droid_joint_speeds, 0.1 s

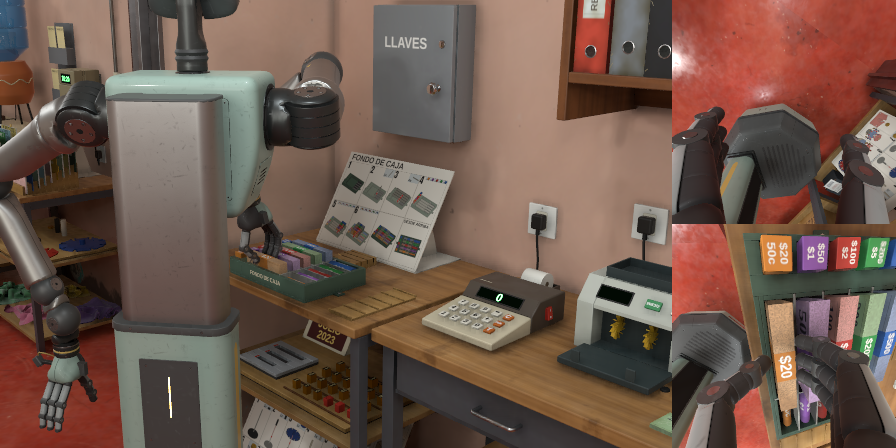R joints 103 -2 -127 102 -62 -3 -129, 469 -28 879, 18 -17 -97, 75 -62 24, 27, tips 0 -24 144, 23 21 146, 0 21 147, -23 21 147. L joints 32 62 -121 98 -4 -32 -88, 134 371 573, 0 0 -100, 97 -25 0, 126, tips 0 76 145, 23 -74 147, 0 -74 147, -23 -74 147. Torso joints 779. Base. Camera -1519 -523 1518, 95 14 -26, 15 -99 0

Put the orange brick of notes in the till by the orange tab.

[0.02, 0.01, 0.01, -0.01, -0.01, 0.03, -0.02, 0.80, 0.000, 0.000, 0.000, 0.000, 0.000, 0.000, 0.000, 0.000, 0.000, 0.000, 0.000, 0.000, 0.00, 0.00, 0.00, 0.00, 0.00, 0.00, 0.00, 0.00, 0.000, 0.000, 0.000, 0.000, 0.000, 0.000, 0.000, 0.000, 0.000, 0.000, 0.000, 0.000, 0.000, 0.000, 0.000, 0.00]
